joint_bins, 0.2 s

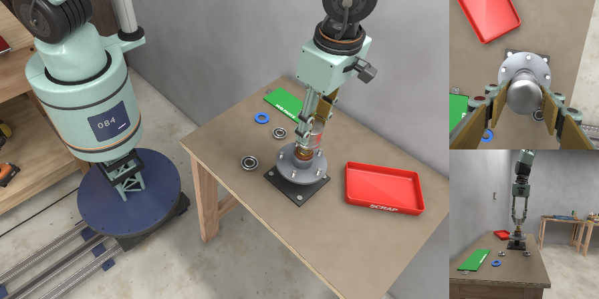R joints -26 33 109 0 38 23, 674 314 216, 0 0 -100, 5 -100 0, 53. Torso joints 143. Base. Camera 947 -194 805, -48 40 -78, 65 76 0

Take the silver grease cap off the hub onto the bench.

124 125 122 128 137 132 64 128 128 128 128
